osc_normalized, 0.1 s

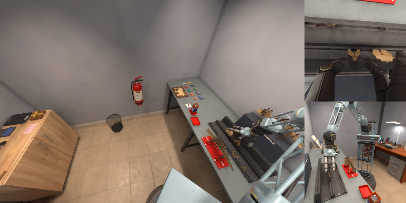R 760 -186 104, 15 -4 -99, 69 72 8, 7, tips 0 -18 174, 30 117 163, 0 12 177, -30 117 163. Base. Camera 8 248 979, 59 39 -71, 55 -83 0

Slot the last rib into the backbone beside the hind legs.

[0.000, 0.000, 0.000, 0.000, 0.000, 0.000, 1.00, 0.000, 0.000, 0.000, 0.000, -0.020, 0.016, 0.000, 0.000, 0.000, 0.000, -0.018, 0.007, 0.000, 0.000, 0.000]
